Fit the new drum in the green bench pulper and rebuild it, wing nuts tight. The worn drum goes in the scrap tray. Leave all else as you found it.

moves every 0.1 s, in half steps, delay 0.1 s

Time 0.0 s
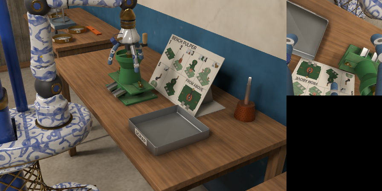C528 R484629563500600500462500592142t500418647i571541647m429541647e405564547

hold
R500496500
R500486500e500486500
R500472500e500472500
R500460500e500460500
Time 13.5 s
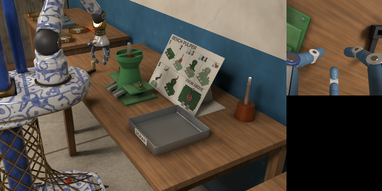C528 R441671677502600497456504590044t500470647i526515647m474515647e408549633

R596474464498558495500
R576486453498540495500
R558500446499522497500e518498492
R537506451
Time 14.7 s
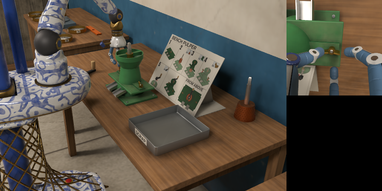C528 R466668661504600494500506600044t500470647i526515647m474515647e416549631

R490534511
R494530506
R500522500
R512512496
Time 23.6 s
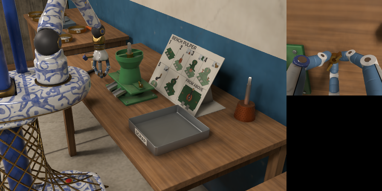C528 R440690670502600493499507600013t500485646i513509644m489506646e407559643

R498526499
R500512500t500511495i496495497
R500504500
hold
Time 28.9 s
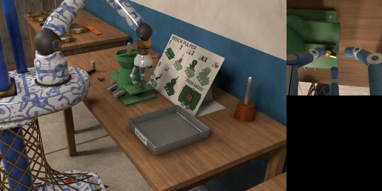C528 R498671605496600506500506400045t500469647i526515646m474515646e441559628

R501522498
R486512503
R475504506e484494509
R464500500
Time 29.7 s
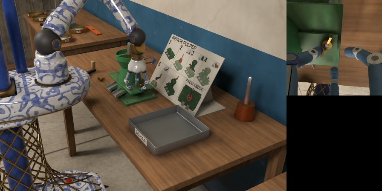C528 R490675602497600506500506400047t500467647i526515646m474515646e440558628

R537500467t500504499
R546498491t500505499
R545498516
R531500539
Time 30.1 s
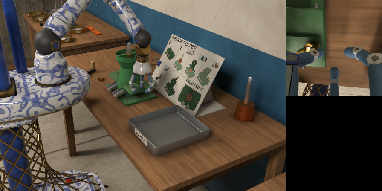C528 R498675596496600506500506400044t500471646i526515646m474515646e446561625

R510500548e484512526
R482500545t500498500
R463500531t500496500
R452500508t500495501
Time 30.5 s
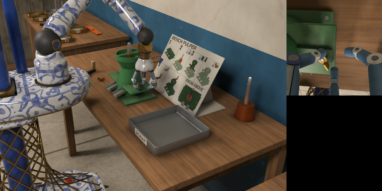C528 R499675604497600506500506400042t500474646i526515646m474515646e444563629

R453500483
R469498461t500497501
R492498450
R518500456t500502500
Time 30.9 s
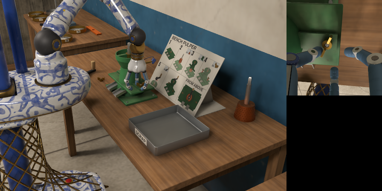C528 R490675601497600507500507400047t500466647i526515646m474515646e440558628

R537500469t500504499
R547500493t500506499
R547500517e517526512
R531500539e499520521
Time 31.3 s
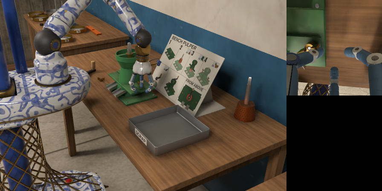C528 R498675596496600506500506400044t500470646i526515646m474515646e446560625

R508500550e483508524
R482500545
R461500531t500497501
R453500507t500496501
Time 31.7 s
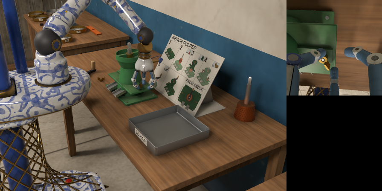C528 R498675605497600506500506400043t500473646i526515646m474515646e444562629

R455498482t500496501
R472498460
R492500450
R518500456
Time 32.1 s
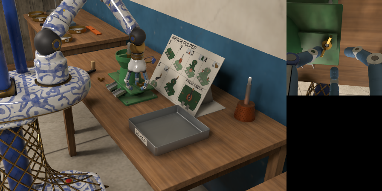C528 R490675601497600507500507400047t500466648i526515646m474515646e440558628

R539498469t500504499
R549498494e525524502
R546500519t500504498e514526514
R528500540t500502499
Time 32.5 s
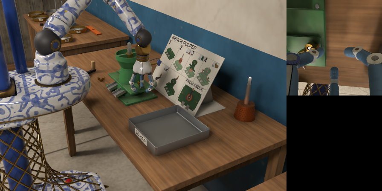C528 R498675596496600506500506400045t500470646i526515646m474515646e446561625

R506500549
R480500544t500498501
R462500529t500497501
R456500503t500496501
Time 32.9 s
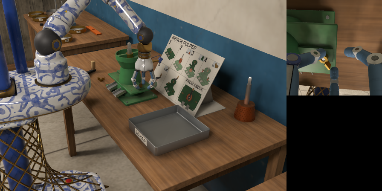C528 R499675604496600506500506400043t500473645i526515646m474515646e443562629

R461500484t500496501
R480500491t500498501
R500502511
R517504523t500501500
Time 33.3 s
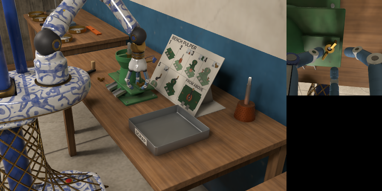C528 R491675604497600507500507400045t500469647i526515646m474515646e440558628

R525504524t500501500
R519502513
R509500505
hold
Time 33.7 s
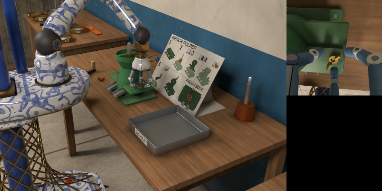C528 R495675608496600506500506400045t500470647i526515646m474515646e440561630

R500500500
Rt500503500i498499500m502499500
Rt500505500i496498500m504498500
R500502500t500505500i496498500
Rt500505500i496498500m503498500
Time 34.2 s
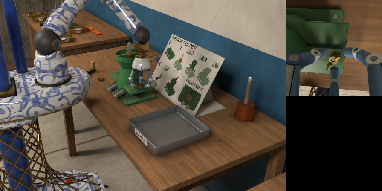C528 R495675608496600506500506400041t500472647i525515646m475515646e441561630

Rt500505500i496497500m503498500
Rt500505500i496497500m503498500
Rt500505500i496497500m504498500
Rt500505500i501500500m504498500
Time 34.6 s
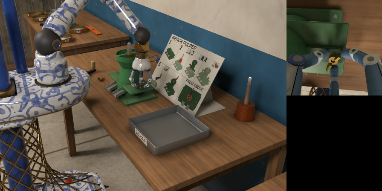C528 R495676608497600506500506400030t500479647i521512647m479512646e441561630

Rt500505500i501500500m504498501
Rt500505500m504498500
Rt500501500m504497500
Rm505497500
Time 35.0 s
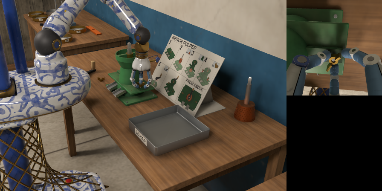C528 R495676608497600506500506400024t500484647i521513647m484510647e441561630

Rm504497500
Rm505497500
R500500500500498500500t500505498i495497498m503498498
R500500500501486498500t500507497i492496497m505497496e499500502
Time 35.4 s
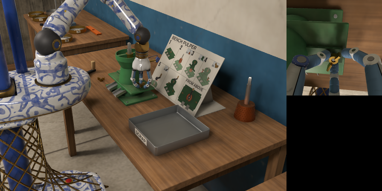C528 R495676608496600506500506400022t500483647i522512647m487508647e441561630

R500500500501474498500t500508497i492495497m505496496
R500498500501470498500t500508497i491493496m507495496
R500494500501472498500t500508496i492491495m508495495
R500486500501480498500
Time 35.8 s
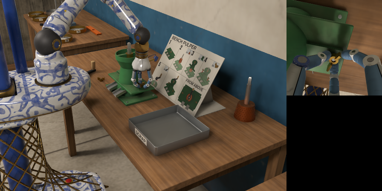C528 R495676608497600506517506402020t500484647i519514647m487507646e441561630

R501478498501488498500t500509496i493494496m509494495
R501476498500494500500t500510495i495498498m509492495
R500478500t500511495i493498498m509491494
R500486500t500508497i497499500m505493497
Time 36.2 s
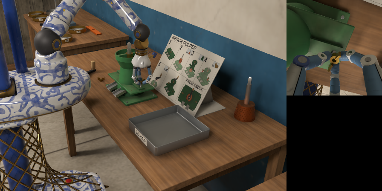C528 R495671608497600506526506404013t500486646i514509644m490508645e439558628

R500494500t500507497i497498499
Rm505492497
Rm505492496
R501500498
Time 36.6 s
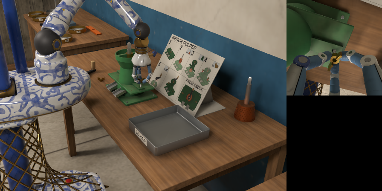C528 R495670608497600506525506404014t500486646i514510644m489508646e438557628

R510496484
R516490472
R515472471
R509450482
